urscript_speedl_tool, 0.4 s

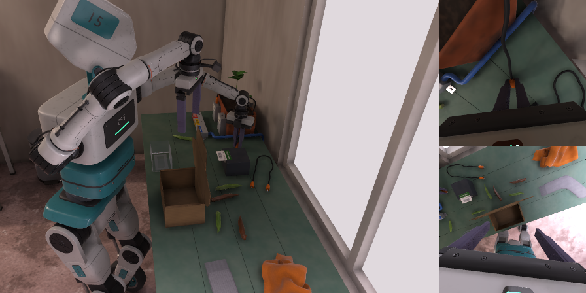R -67 622 1123, 0 100 0, -28 0 -96, 128. L 150 1028 1614, 0 100 0, 91 0 -42, 14. Base. Camera 1052, 3 54 84, 100 -6 0

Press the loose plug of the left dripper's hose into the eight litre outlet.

speedl(in_tool([0.000, 0.000, 0.000, 0.00, 0.00, 0.00]), a=5) # right
rq_move(0) # right
speedl(in_tool([-0.031, -0.043, -0.121, 0.05, 0.57, -0.06]), a=5) # left
rq_move(255) # left
set_base([0.000, 0.000, 0.000])
